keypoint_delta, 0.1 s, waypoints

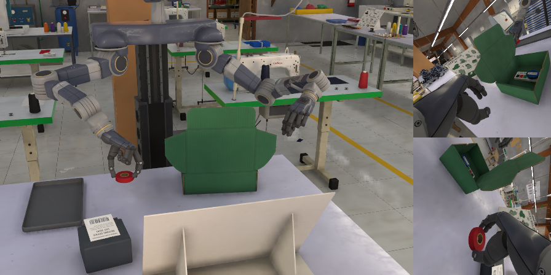R -259 614 1261, 1 91 -42, 100 0 2, 51, tips 15 15 124, 24 81 125, 6 80 125, -10 42 56, -22 42 51. L 292 558 1482, -29 93 -23, 46 34 82, 25, tips 15 -26 125, 24 -67 125, 7 -67 125, -10 -40 66, -22 -39 60. Base. Camera 732, 0 36 93, 100 0 0

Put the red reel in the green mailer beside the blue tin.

R541470610512500502484500498t501514498i499492499m500493499r500500500l501499501 L500500501498499496502502504i499502500r500500500l500501499 B500501500
